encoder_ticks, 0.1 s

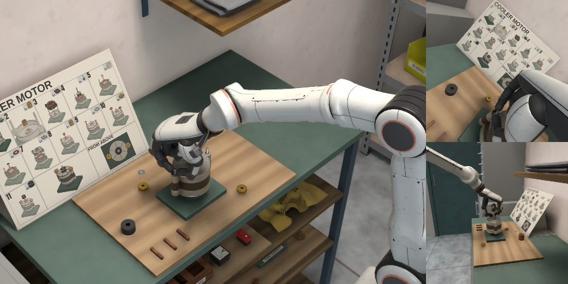R joints -1 7 112 0 27 -17, 653 38 125, 1 0 -100, 100 9 1, 1, tips 24 50 155, 26 82 157, 9 63 96, -14 58 86, -30 57 77. Torso joints 411. Camera -165 944 1325, 46 -59 -67, -78 -63 2
2041,2123,3325,2047,2359,1855,1,24,50,155,26,82,157,9,63,96,-14,58,86,-30,57,77,411

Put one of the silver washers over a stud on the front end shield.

2041,2123,3325,2047,2359,1855,3,24,48,155,26,84,157,9,63,96,-14,58,86,-30,57,77,411
